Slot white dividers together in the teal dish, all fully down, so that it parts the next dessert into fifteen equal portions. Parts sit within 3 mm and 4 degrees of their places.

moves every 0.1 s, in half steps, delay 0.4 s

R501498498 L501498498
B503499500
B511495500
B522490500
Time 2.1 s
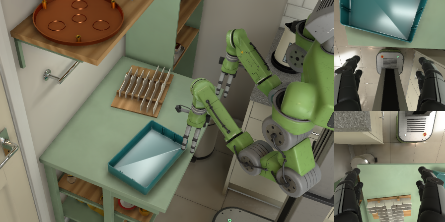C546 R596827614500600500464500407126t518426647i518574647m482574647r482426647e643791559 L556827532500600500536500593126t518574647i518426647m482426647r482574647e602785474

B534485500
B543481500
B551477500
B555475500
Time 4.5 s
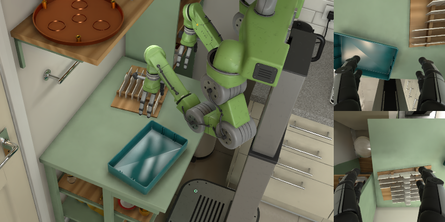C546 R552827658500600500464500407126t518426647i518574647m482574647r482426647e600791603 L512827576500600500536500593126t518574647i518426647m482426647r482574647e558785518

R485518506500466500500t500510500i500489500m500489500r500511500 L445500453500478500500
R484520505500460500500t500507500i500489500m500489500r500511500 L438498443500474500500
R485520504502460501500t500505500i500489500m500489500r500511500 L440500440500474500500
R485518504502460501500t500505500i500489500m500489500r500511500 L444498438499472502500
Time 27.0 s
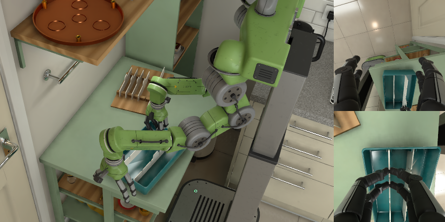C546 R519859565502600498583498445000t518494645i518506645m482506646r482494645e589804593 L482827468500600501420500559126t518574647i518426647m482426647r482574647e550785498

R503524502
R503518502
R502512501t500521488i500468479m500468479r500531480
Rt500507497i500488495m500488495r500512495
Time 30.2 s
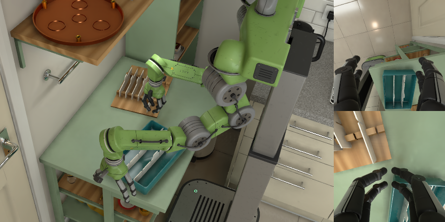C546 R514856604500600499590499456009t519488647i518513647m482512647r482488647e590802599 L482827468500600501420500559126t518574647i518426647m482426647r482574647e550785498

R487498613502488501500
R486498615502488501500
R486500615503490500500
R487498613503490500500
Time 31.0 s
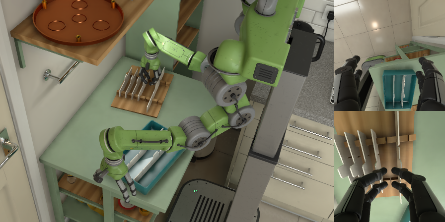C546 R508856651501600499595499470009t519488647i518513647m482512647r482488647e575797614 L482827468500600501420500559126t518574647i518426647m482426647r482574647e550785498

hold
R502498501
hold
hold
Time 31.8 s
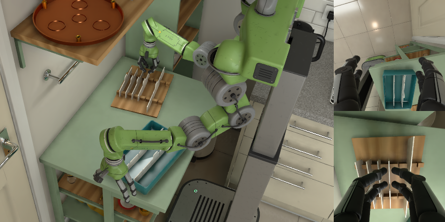C546 R506856666500600500597500474008t519488647i518513647m482512647r482488647e570794622 L482827468500600501420500559126t518574647i518426647m482426647r482574647e550785498

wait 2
R503512500500498500500
R503526500
R503536500
R500536500502500501500
R502532501
R503524500t500503500i500497500m500497500r500503500
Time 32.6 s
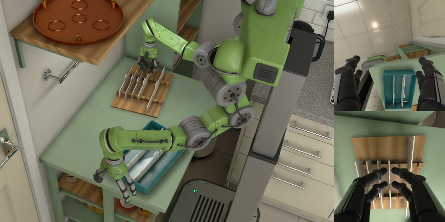C546 R506858666500600500597500475008t519488647i518513647m482512647r482488647e570795622 L482827468500600501420500559126t518574647i518426647m482426647r482574647e550785498

R503514500t500505500i500494500m500495500r500505500
Rt500505500m500495500r500505500
R500500500t500505500i500494500m500495500r500505500
Rt500505497i500491496m500492496r500508496
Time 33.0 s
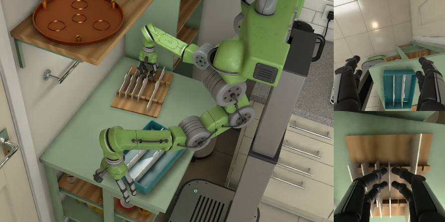C546 R506865666500600500597500475008t519488647i518513647m482512647r482488647e570796622 L482827469500600501420500559126t518574647i518426647m482426647r482574647e550785498

Rt500517491i500475485m500475486r500524486
R503500500t500527483i500462472m500463473r500537473
Rt500529480i500460468m500460469r500540469
Ri500460469m500461470r500539470
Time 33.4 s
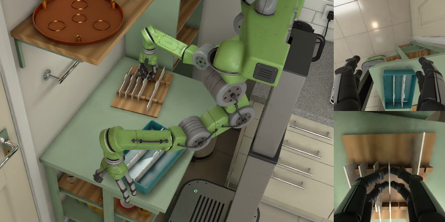C546 R506866666500600501597500475000t519492647i518508648m482508647r482492647e569796622 L482827468500600501420500559126t518574647i518426647m482426647r482574647e550785498

R503492500
R503484500
R501476498
R501472498
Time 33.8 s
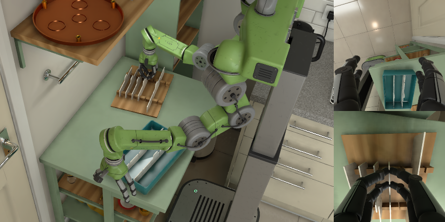C546 R506867666500600501597500475000t519494646i518506646m482506646r482494645e570797622 L482827469500600501420500559126t518574647i518426647m482426647r482574647e550785498

R501462498
R502452501
R502446501
R503448500
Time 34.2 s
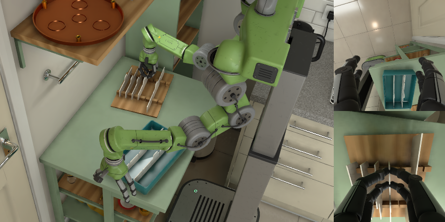C546 R506863666500600501597500475000t519495645i518506646m482506646r482494645e570796621 L482827468500600501420500559126t518574647i518426647m482426647r482574647e550785498

R501456498
R500468500
R503484500
R503494500
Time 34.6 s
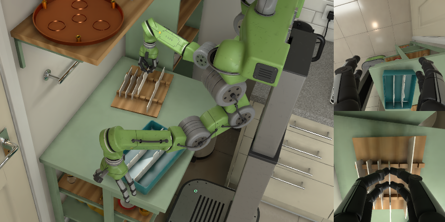C546 R506854666500600501597501475000t519495645i518506646m482506646r482494645e570793621 L482827468500600501420500559126t518574647i518426647m482426647r482574647e550785498

hold
hold
R502498484498494496500
R501498466498486493500
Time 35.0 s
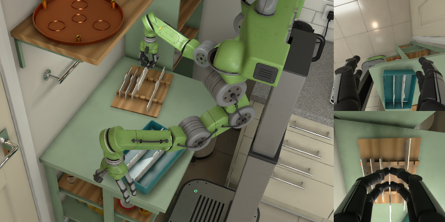C546 R506848666500600501597500475000t519495645i518506646m482506646r482494645e570792622 L482827468500600501420500559126t518574647i518426647m482426647r482574647e550785498

R501498438499474494500
R504500415500466497500
R506498402500462500500
R506498399500460500500
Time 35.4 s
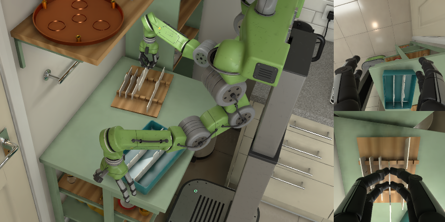C546 R506848663502600500598498479000t519495645i518506646m482506646r482494645e569791621 L482827469500600501420500559126t518574647i518426647m482426647r482574647e550785498

R506498399498460499500
R507500398498460499500
R505500396497462500500
R507500395497462500500
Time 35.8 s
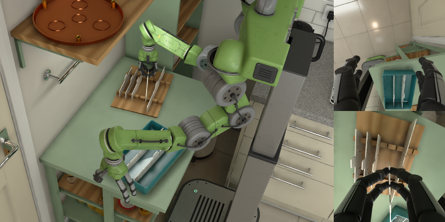C546 R507848644503600501600497505000t519495645i518506646m482506646r482494645e575794611 L482827468500600501420500559126t518574647i518426647m482426647r482574647e550785498

R507500395497462500500
R508500393497462500500
R509500392498460499500
R510500390498460499500
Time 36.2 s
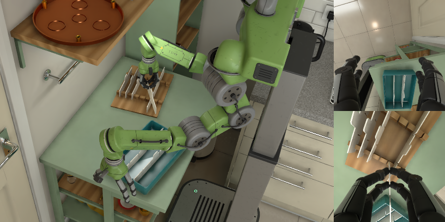C546 R508848623503600502594496533000t519495645i518506646m482506646r482494645e580795604 L482827468500600501420500559126t518574647i518426647m482426647r482574647e550785498

R509498389497462500500
R510498387497462500500
R511504386499462502500
R513508390499462502500
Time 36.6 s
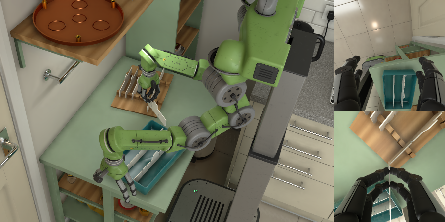C546 R509849600503600503582496558000t519495645i518506646m482506646r482494645e584795598 L482827468500600501420500559126t518574647i518426647m482426647r482574647e550785498

R511504413497470500500
R509500439498480499500
R504500471498490499500
hold
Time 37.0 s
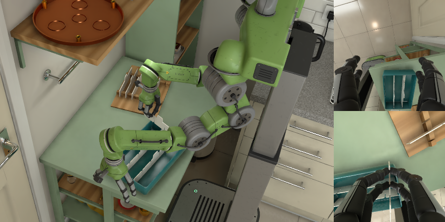C546 R511849577502600504563496578000t519495645i518506646m482506646r482494645e584796593 L482827468500600501420500559126t518574647i518426647m482426647r482574647e550785498

R502498501
hold
hold
hold
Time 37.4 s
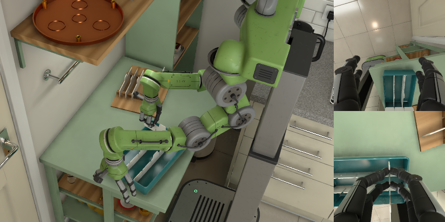C546 R511850569502600503555496583000t519495645i518506646m482506646r482494645e583796591 L482827468500600501420500559126t518574647i518426647m482426647r482574647e550785498

R503498502
hold
Ri500460468r500538471
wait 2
R502506501
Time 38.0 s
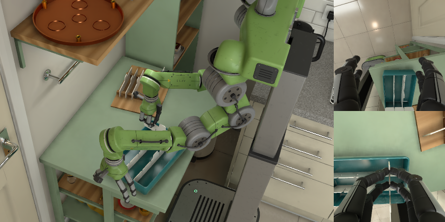C546 R512850569502600503555496583000t519495645i518506646m482506646r482494645e583796591 L482827468500600501420500559126t518574647i518426647m482426647r482574647e550785498

R502514501
R502520501
R502522501
R504522501499498502500
R504518501
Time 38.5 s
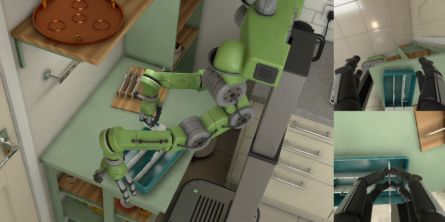C546 R512851569502600503555496583000t519495645i518506646m482506646r482494645e583796591 L482827468500600501420500559126t518574647i518426647m482426647r482574647e550785498

R503518502
R502518501
R502522501
R502526501
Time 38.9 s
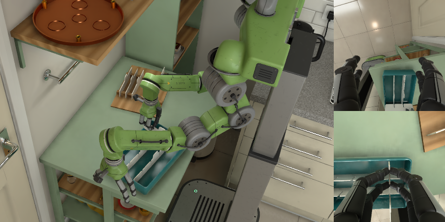C546 R512856569502600503555497584000t519495645i518506646m482506646r482494645e584798591 L482827468500600501420500559126t518574647i518426647m482426647r482574647e550785498

R502530501
R502530501
R502528501
R502526501
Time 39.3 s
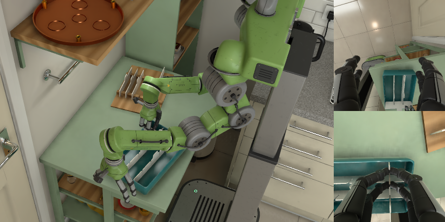C546 R512860569502600503555497584000t519495645i518506646m482506646r482494645e584799591 L482827468500600501420500559126t518574647i518426647m482426647r482574647e550785498

R502518501
R502512501t500521487i500467478m500469480r500530481
R502504501t500508497i500488495m500488495r500511495
R503498502t500499500i500500501m500500501r500499500
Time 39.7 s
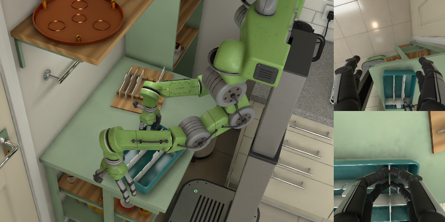C546 R512866569502600503555497584000t519495645i518506646m482506646r482494645e584801591 L482827468500600501420500559126t518574647i518426647m482426647r482574647e550785498

Rt500499500i500501500m500501500r500499500
Rt500499499i500501499m500501499r500499499
R502500501t500499499i500502499m500502499r500499499
Rt500498499m500502499
